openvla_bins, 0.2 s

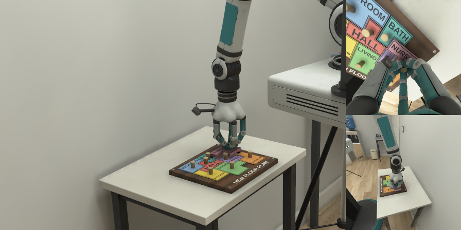R 177 93 1819, 6 94 33, 82 -24 52, 8, tips 0 -12 146, 11 -4 146, 7 10 146, -7 10 146, -11 -4 146. Base. Camera 752, -6 -94 -33

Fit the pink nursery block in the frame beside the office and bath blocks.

128 130 129 128 126 127 0 128 128 128 128 128 128 128 128 128 128 128 128 128 128 128 128 128 128
